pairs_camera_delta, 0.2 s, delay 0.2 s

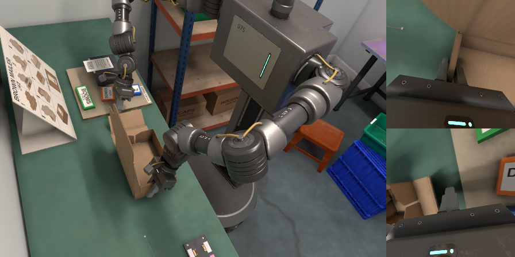R -312 -66 1233, -27 90 34, -45 -43 78, 0. L -153 219 1034, -52 73 44, -44 -67 59, 15. Camera 973, 16 -63 -76

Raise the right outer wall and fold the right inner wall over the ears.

R: position x=+20 y=+22 z=-44 rotation rx=-2.5 ry=-1.1 rz=+2.3 grip=+32 | L: position x=-3 y=+10 z=+9 rotation rx=-1.2 ry=-1.3 rz=+0.9 grip=-3
